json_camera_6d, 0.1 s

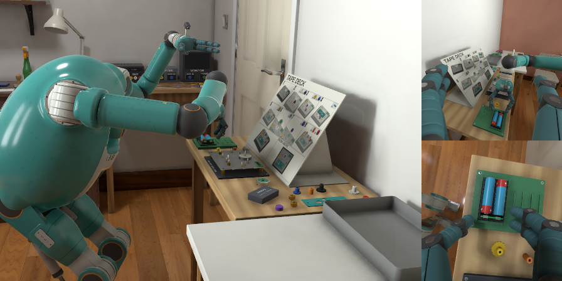R -9 -20 1644, -12 72 68, 92 -18 35, 54, tips 0 -36 146, 12 35 146, -12 35 147. L -42 -346 1735, 49 32 -81, -87 12 -48, 126, tips 0 75 145, 12 -74 147, -12 -74 147. Base. Camera 497, 2 -96 -28
{"right": {"position": [-0.009, -0.020, 1.644], "rotation": [-0.377, -0.666, 0.644, 0.919, -0.180, 0.351], "gripper": 0.054, "thumb": [0.000, -0.036, 0.146], "index": [0.012, 0.035, 0.146], "middle": [-0.012, 0.035, 0.147]}, "left": {"position": [-0.042, -0.346, 1.735], "rotation": [0.056, -0.938, -0.343, -0.867, 0.125, -0.482], "gripper": 0.126, "thumb": [0.000, 0.075, 0.145], "index": [0.012, -0.074, 0.147], "middle": [-0.012, -0.074, 0.147]}, "base": [0.000, 0.000, 0.000]}

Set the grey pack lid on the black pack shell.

{"right": {"position": [-0.001, -0.035, 1.616], "rotation": [-0.324, -0.662, 0.676, 0.941, -0.152, 0.302], "gripper": 0.055, "thumb": [0.000, -0.037, 0.146], "index": [0.012, 0.035, 0.146], "middle": [-0.012, 0.035, 0.147]}, "left": {"position": [-0.042, -0.346, 1.735], "rotation": [0.056, -0.938, -0.343, -0.867, 0.125, -0.482], "gripper": 0.126, "thumb": [0.000, 0.075, 0.145], "index": [0.012, -0.074, 0.147], "middle": [-0.012, -0.074, 0.147]}, "base": [0.000, 0.000, 0.000]}
